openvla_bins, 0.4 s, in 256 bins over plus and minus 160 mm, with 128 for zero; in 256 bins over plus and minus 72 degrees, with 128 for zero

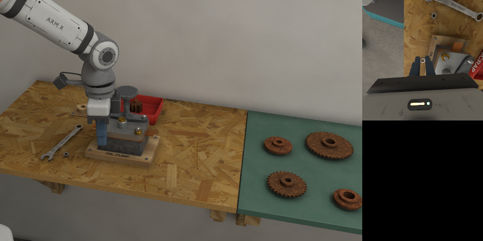R -188 41 1041, -6 85 53, -5 -53 84, 13. Camera 685, 6 -84 -53

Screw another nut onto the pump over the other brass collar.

124 74 139 128 130 129 23
